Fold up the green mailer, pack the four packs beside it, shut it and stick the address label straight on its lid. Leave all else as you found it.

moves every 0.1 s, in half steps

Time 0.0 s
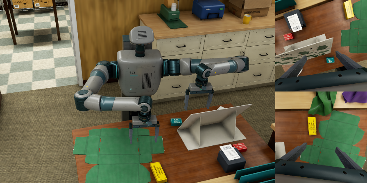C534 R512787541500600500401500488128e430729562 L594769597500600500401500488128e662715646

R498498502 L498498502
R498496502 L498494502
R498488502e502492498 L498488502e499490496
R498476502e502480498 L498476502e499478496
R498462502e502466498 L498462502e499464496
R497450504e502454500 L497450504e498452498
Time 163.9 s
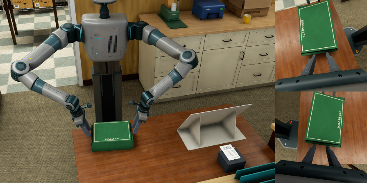C534 R428811583529595511512508401044e337708600 L498811591469595503487493599044e577700630

R507466469544500503500 L500468471543500507500
R505470468542500505500 L500470469542500507500
R506474471538500504500 L500472471540500506500
R505478475534500503500 L501478474534500505500
R505482477530500504500 L501480478530500504500
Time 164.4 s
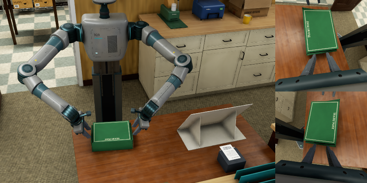C534 R429806576527589536512534407044e348710595 L498806585465590528488466593044e568705624

R502486480524500503500 L502486482524500503500
R501488484518500502500 L501488486520500502500
R502492490512500500500 L502492490514500501500
R501494494510500502500 L499494494508500500500
L500496498504500499500
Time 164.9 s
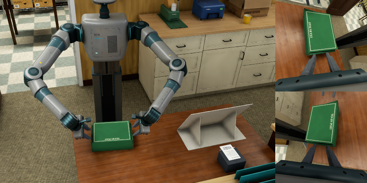C534 R430803572525583550511549413044e356713593 L498803581463583542489452587044e561709620

L500498500
hold
L500498502
hold
hold
R495484505500506500500e492488500 L505484507500492500500e510488502
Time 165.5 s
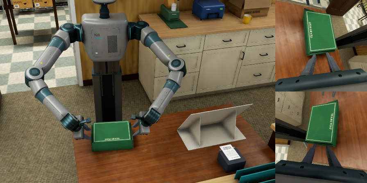C534 R430803572525582551511550414044e357713592 L498803581464583543489450586044e560709619

R492474511500516500500 L506474511500482500500
R497472522502538502500 L497474522502462498500
R509482535501558504518 L483484531503444496518
R522492543503574505500e420486532 L472492537505428497500e570482547
R525498546503580505519e419484534 L466496538505420497511e569478551
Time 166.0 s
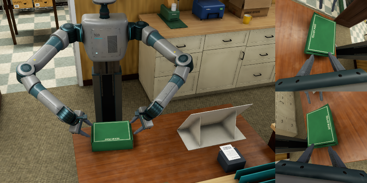C534 R431800577538583541480551416071e345709596 L496800585453583530460450577072e571704625

R526500544503584505500e426478534 L466500538505416497500e563472550
R524500544503584505510e437474530 L468502538503416496510e553466542
R522498541504580503500e452466523 L470500535502420498500e536456526
R519498539504574503500e474452509 L473498533502426498500e518446514
R516498532504562501510e492448498 L476498528504438499510e496440497
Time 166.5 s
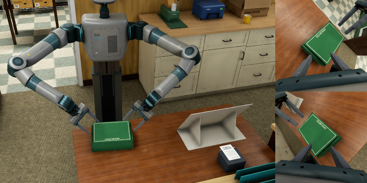C534 R435800585552584516436550442091e332702602 L490800592446584502424450542092e581695633

R513496527504548501500e501454494 L481496523504452501500
R508498520502536500500e503476496 L487498516502464500500
R507498518502530502500e498496502 L491498512502470498500e465448472
R505500517502526502500e492512507 L491498512500474498500e457448469
R505498517502526502500e488526510 L490498518502474498500e473472480
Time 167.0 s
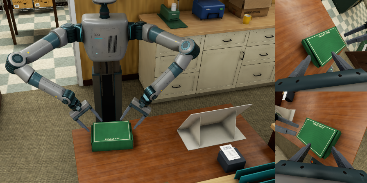C534 R437800589553585504423550460091e331697601 L487801595448585489416450520092e576682629

R507500518502526500510e485536513 L488500520502474498510e505512503
R510518520502534502500e487560516 L485518523504468499500e539580530
R514538521502540502510 L483538521502460498512e550630545
R514552519500532502500 L487552514500466500500e535628538
R512554511500520500506 L489554504498478500506
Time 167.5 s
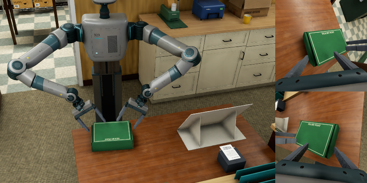C534 R439806593551586493415549479118e329709605 L484807598452585480413451500118e581697634

R513538505 L488538498
R516522503 L480522496
R522506503 L476506497
R522500504 L478500499
R518498504 L483498503
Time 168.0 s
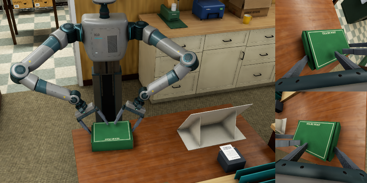C534 R442811593551585492415549481118e332715604 L481811597453586478413451498119e580705633

hold
hold
hold
R510492502503498496500 L491494502503502505500
R508490500505498497500 L492490498507502506500
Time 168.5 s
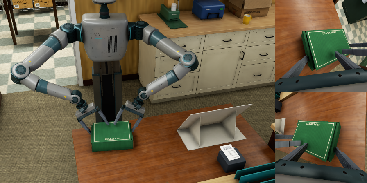C534 R443811593550587492414548482119e333715604 L481811597454586479412452497120e579705633

R509484496511498496500 L493484496513502507500
R510478492517500497500 L494480491517502506500e472444468
R509474486521500498500e530446472 L495474485519500506500e465436462
R510470484525500499500e533442470 L496472481521500506500e462444468
R511468478527500499500e534448472 L497470475525500505500e474466476
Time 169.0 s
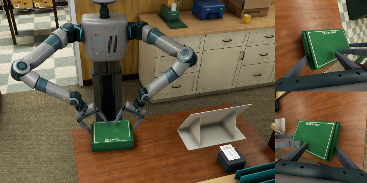C534 R443807590548587503413548488118e337707600 L481807595452587491413451491119e574694627

R510466473531500500500e533466478 L496468471529500506500e490500490
R510466469533500501500e530486484 L496464469531500507500e498524498
R511464468535500501500 L496464469533500509500e496538499
R513466468535500499500 L497466467535500509500
R511468466537500499500 L497468465535500509500
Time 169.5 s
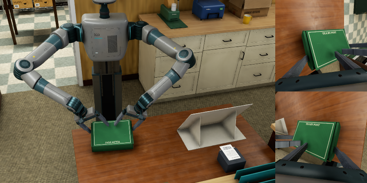C534 R444802584546586522412547499118e343703596 L482802588450586509414453480119e572696625

R512470464537500499500 L496470462535500509500
R512472464537500499500 L496472462535500509500
R512476464535500501500 L496476462535500509500
R513478466533500501500 L498478463531500508500
R513482468529500500500 L495482464529498508500
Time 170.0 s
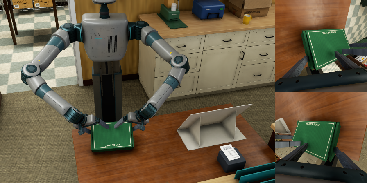C534 R445797575543578545410543511118e353708593 L483797580447578533416457468119e564704621

R513484468527502497500 L495484466527498508500
R510486469525502499500 L494486468525498507500
R512488474523502499500 L494488472521498506500
R511490478519502498500 L495490476517498506500
R511492484515502497500 L494492480515498505500
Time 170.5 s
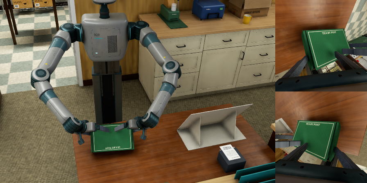C534 R446795569542570558410538519119e366714590 L484795574445570546417461460119e552710615

R511494488511502496500 L493492486511498504500e453536488
R510494492509502498500 L492492490507498506500
L493494494503498505500
L493494496501498504500
hold
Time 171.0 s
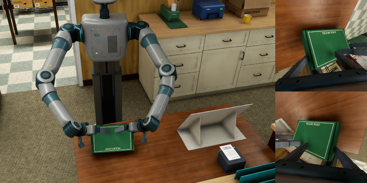C534 R446795567541567562409537521119e372716590 L484795572445567549417463458120e546714613

hold
hold
R507496506497502495500 L491496506497498504500
R506496511495502495500e490492500 L490496510493498503500
R505498517489502496500 L490498516487498501500
R505500524483502494500 L489500522482498500500
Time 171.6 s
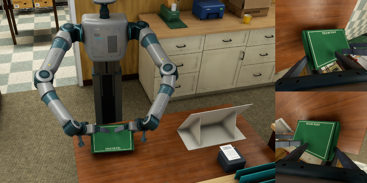C534 R446795568541568561409538520119e369714590 L484795572445568548417462459120e549713614

R504502529477502493500 L488500528477498501500
R503504535473502492500 L489502534473498501500
R502506539469502493500 L488506538469498502500
R503508544467502493500 L488508540465498501500e565470532
R503510544465502493500 L487510542465498501500e561470533
